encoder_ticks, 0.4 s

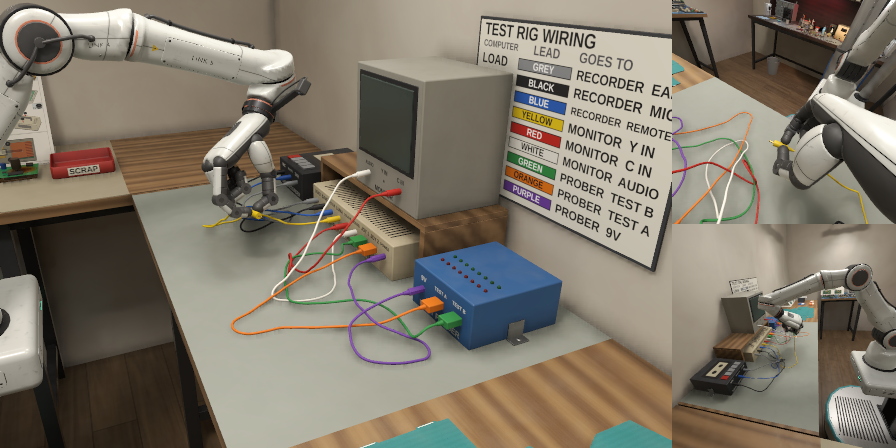R joints -7 31 77 -75 138 130, 573 -72 107, 10 -38 -92, -98 -22 -1, 0, tips 25 54 154, 27 78 156, 9 63 89, -14 60 79, -31 60 72. Torso joints 404. Base. Camera 299 -1013 519, 39 83 -40, 90 -43 0
1970,2396,2925,1190,3616,3522,0,25,54,154,27,78,156,9,63,89,-14,60,79,-31,60,72,404,0,0,2048

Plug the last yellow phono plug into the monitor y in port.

2023,2387,2899,1135,3603,3430,0,28,78,140,31,56,142,9,63,90,-14,61,79,-30,59,72,404,0,0,2048
